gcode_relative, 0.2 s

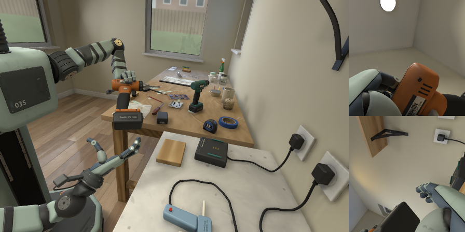R 458 -43 121, -26 71 66, 95 31 4, 81, tips 13 -31 89, 18 110 90, 3 111 91, -11 111 88. L 419 138 217, 57 -78 -26, -8 26 -96, 33, tips 12 -20 104, 18 -68 107, 4 -65 106, -10 -67 102. Camera 691 -425 416, -14 89 -44, 97 20 10

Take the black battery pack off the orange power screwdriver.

T2 G91 G1 X0.3 Y-0.3 Z0.3 A-0.4 B-0.1 C0.0 S18.1
